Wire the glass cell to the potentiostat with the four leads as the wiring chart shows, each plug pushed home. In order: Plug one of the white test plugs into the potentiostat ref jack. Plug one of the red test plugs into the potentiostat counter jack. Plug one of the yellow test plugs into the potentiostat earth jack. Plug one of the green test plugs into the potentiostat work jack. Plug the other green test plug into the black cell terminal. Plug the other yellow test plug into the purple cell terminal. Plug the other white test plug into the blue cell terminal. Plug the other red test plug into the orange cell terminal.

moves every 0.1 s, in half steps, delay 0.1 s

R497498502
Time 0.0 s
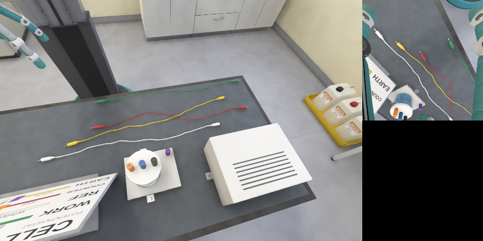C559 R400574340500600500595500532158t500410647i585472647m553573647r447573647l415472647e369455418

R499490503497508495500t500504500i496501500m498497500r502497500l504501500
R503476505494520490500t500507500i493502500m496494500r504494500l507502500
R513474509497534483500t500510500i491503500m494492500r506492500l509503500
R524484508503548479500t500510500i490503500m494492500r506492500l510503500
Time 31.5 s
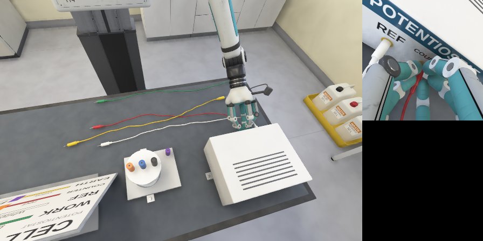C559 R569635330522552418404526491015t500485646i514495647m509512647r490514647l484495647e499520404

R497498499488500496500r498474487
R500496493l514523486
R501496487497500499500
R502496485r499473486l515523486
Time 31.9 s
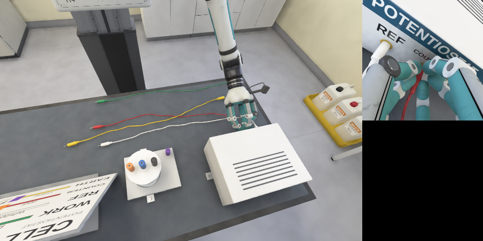C559 R569635329523547415404527489015t500485646i514495647m509512647r490514647l484495647e499522405

R501496483
R503496482
R502496485r500472485l516523485
hold
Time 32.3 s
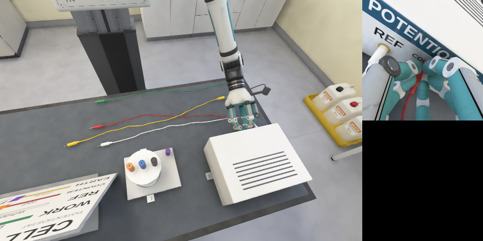C559 R570635328523548415404527489016t500485646i514495647m509512647r490514647l484495647e499523404

hold
R500496493492500498500t500496500i504499500m502503500r498475485l512522485
R498494497488500496500t500493500i507498500m504506500r495478486l508521486
R498492497485500495500r495478486l507520486
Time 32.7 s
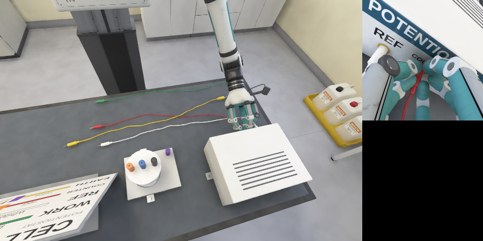C559 R569635327524543413405528488023t500480646i517494646m511515646r488515646l481495646e499524404

R498490497485500495500r495479487l508520487
R497486499486500497500i504499501
R498482501486500497500i504499501
R498482501i504499501r500478488l513518488
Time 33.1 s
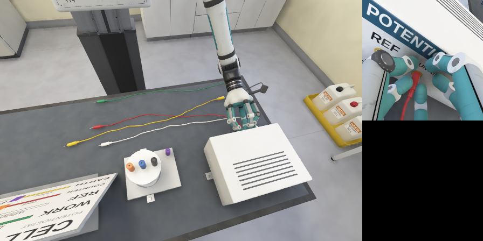C559 R569633327525535409405529485029t500478646i520494646m513518647r483517646l476496646e500527405

R497480499l514518488
R497480499r499484492l508514492
R498484501i504499502r500500502l497501503
R498482501r501504504l494497504
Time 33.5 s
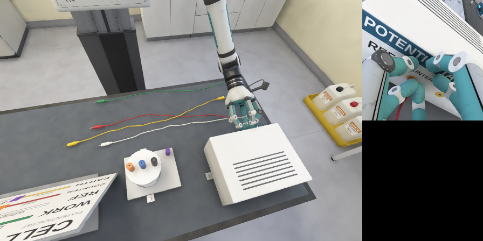C559 R570629327525534409406529485026t500478646i520494646m513518647r485511643l482501643e500524405

R497480502t500497500i507498502m502502500r501507503l492495504
R495478503i508497502r501506501l493495502
R495476508i508497502m502502500r501506501l497494501
R495474515i501499500
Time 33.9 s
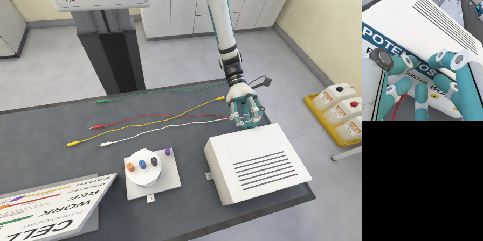C559 R569625328525534409405529485032t500475646i526491648m514519647r486518646l474495646e499520406

R493470523i498501499
R490468532i497501499l501499500
R488466534
R492476521r499500500
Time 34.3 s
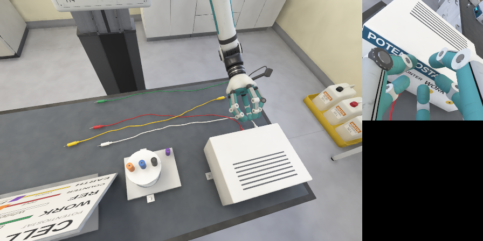C559 R567618334525534409406529485033t500475646i525492647m515520647r487520647l475493646e498512409

Rl501500500
R498498501
hold
R497496502
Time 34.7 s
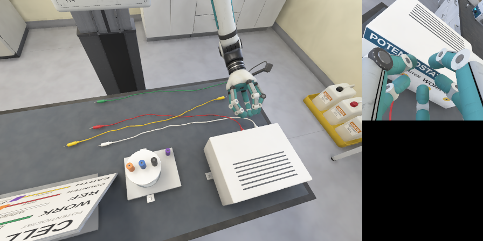C559 R568618335525534409405529485033t500475646i524492647m515520647r486520647l476493646e498511410

R494488509505494508500
R491480515509488518500
R490478522514480526500
R489480528520472532500
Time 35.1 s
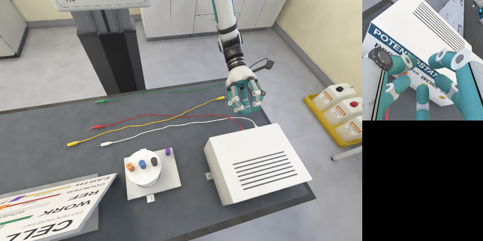C559 R566615339529545416404515475033t500475646i524492647m515520647r486520647l476493646e495503410

R486480535523464537500
R485484540524458539500
R484488543525454536500
R485490545525452532500
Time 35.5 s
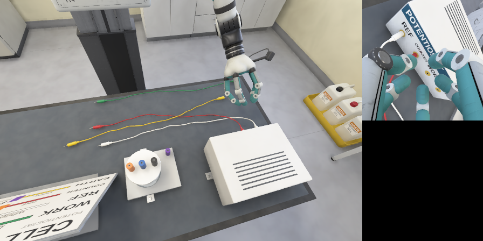C559 R564613348537568437416496446034t500475646i524492647m515520647r486520647l476493646e486488410

R485494545526450526500
R485500545525452522500
R488502534520462513500
R490502522513476506500
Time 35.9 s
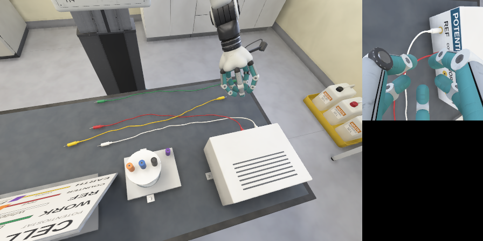C559 R562613356543581460436495423034t500475646i524492647m515520647r486520647l476493646e479481408

R492504517508484502500
R493504516507486500500
R492504514508484502500
R491504515508484502500
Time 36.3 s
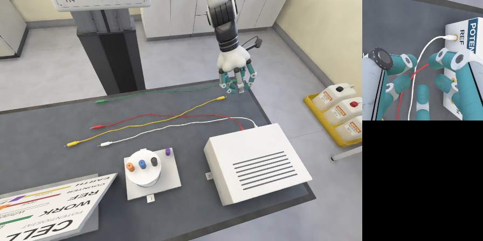C559 R561614360545584470446499416034t500475646i524492647m515520647r486520647l476493646e478480407

R491504515508486502500
R490508518510484501500
R489512521510480496500
R489514521510480494500
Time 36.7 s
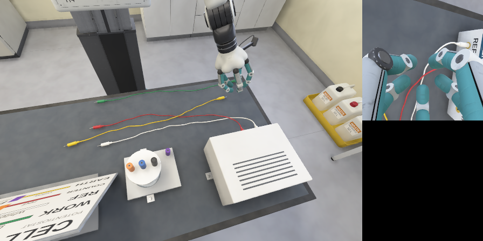C559 R560616364548586483459505409034t500475646i524492647m515520647r486520647l476493646e477480405

R489514521509478492500
R490516522510478494500
R489528528513472490500
R485542533515464483500
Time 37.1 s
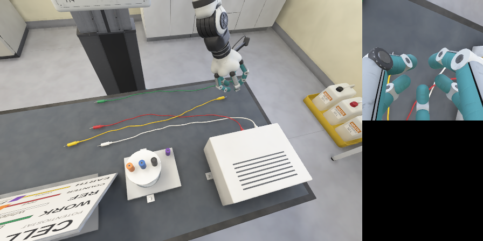C559 R558622370555583502479516404034t500475646i524492647m515520647r486520647l476493646e477483400

R486548530512464478500
R486550523507468477500
R487546517503474479500
R490542514503478482500
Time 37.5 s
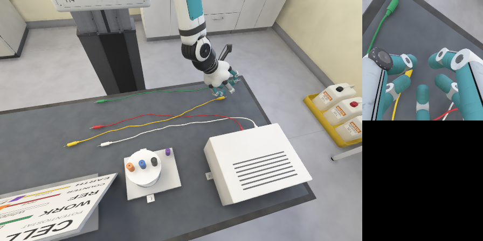C559 R556633375565573520504522403034t500475646i524492647m515520647r486520647l476493646e479493391

R492534510500482486500
R494528506499488491500
R498514504
R498502501
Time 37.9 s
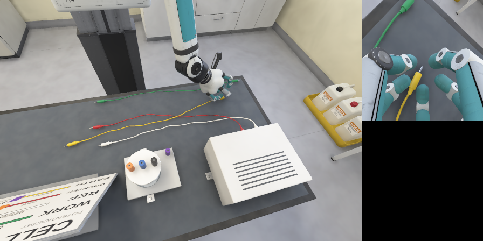C559 R555638376568570524512522403034t500475646i524492647m515520647r486520647l476493646e481501387

R497498502502500499500
hold
hold
R503512493498500501500
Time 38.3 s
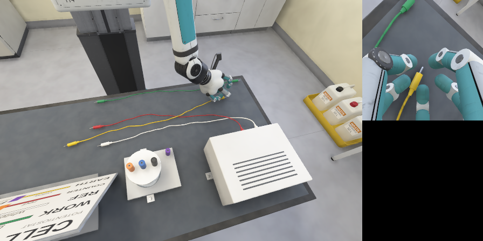C559 R555638376568569525513523403034t500475646i524492647m515520647r486520647l476493646e481501386

R508524486
R505522490
R499516498
R497510502
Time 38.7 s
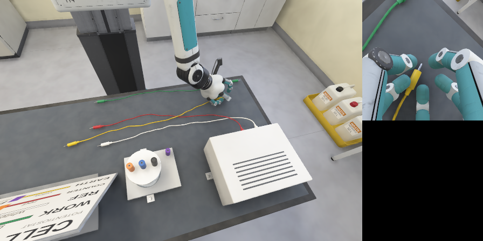C559 R557644374567570525513522403034t500475646i524492647m515520647r486520647l476493646e482506385

R497508502t500501500i498501500m499499500r501498500l501500500
R498504501t500505500i495502500m497496500r503496500l504501500
R498504501t500508500i492503500r503496500l507502500
R498504501t500505500i495502500m497496500r503496500l504501501
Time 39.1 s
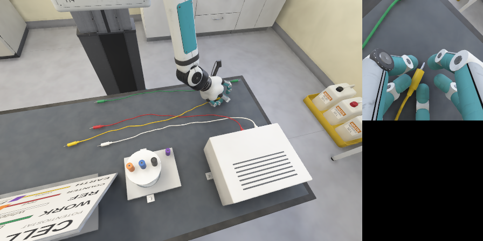C559 R557645374567570525513522403026t500479647i521494647m513517647r488517647l480493646e483508385

R498504501t500505500i494502500m497496500r503495500l504502501
R498504501t500504500m497496500l504502500
R497504502t500503499i494502498m497496498r501495498l504503498
Rt500507497i490503495m494492495r504491495l508505495
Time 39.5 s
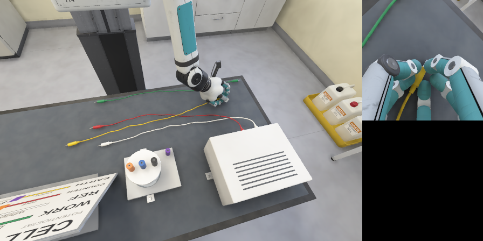C559 R556646374567570525512522403016t500485646i515495647m510513647r493515647l485492646e483508384

R498502501t500501500i499500500m499499500r498497500l501503500
Rt500499501i502499501l500504501
Rr496497501l499505502
Rr496497501
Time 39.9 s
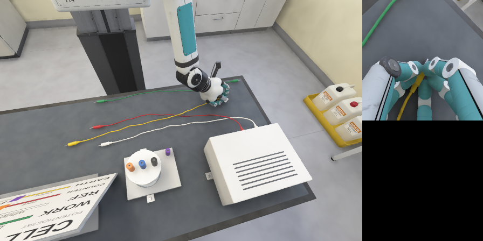C559 R556646374567570525513522403014t500485646i513496646m509512646r494514647l487492647e483509384

Rr495496500l499506500
R499496503l498507500
R499492503r494496500
R498486501r495495499l499508499
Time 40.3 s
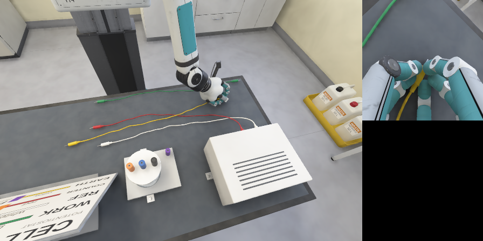C559 R557645374567570525512522403015t500485647i514495646m509512647r492515648l485493648e483508385

R498480501r496494499
R497474502r497493498l502507498
R497468502r498492497l503507497
R498466501l504507497
